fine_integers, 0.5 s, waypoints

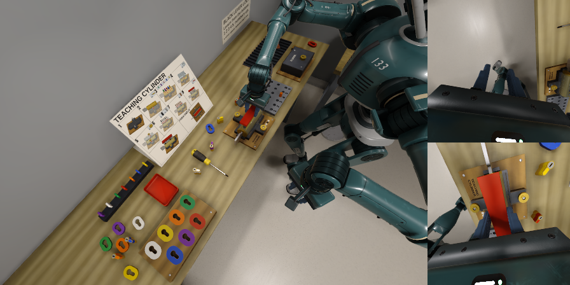R 474 47 122, 2 1 -100, 87 -50 1, 34. L 351 421 216, 0 0 -100, 50 -86 0, 36. Base. Camera 556 572 823, 9 -46 -88, -100 -7 -7
47384,4666,12226,27168,15693,272,3410,35143,42086,21613,-30299,-8193,24,3624,0,0,0

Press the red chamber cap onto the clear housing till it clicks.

47383,4645,12227,27176,15693,262,4810,35119,42056,21553,-30298,-8193,30,3624,7,22,0
